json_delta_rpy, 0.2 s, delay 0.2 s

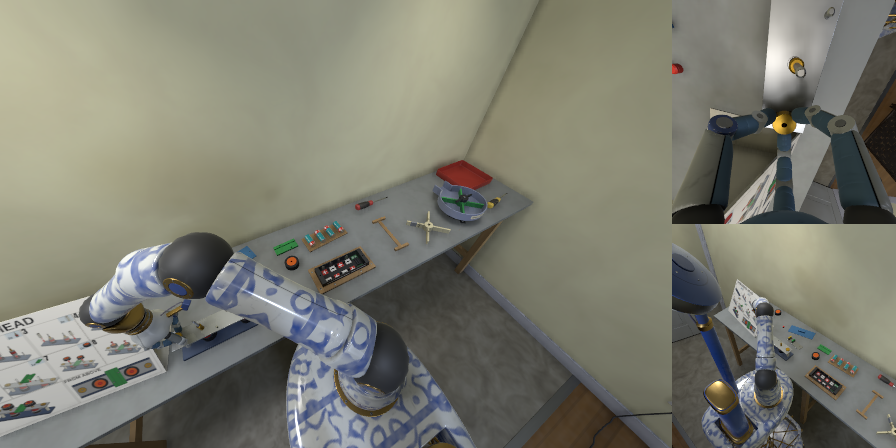R 411 431 93, 5 -5 -100, -93 36 -6, 23, tips 0 -19 146, 17 9 146, -17 10 146. Base. Camera 9 113 803, 59 -32 -74, -48 -88 0

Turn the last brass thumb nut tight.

{"arm": {"position": {"x": -0.3, "y": 0.1, "z": -0.9}, "rotation": {"roll": 1.5, "pitch": -1.4, "yaw": -24.2}, "grip": 0.05}}
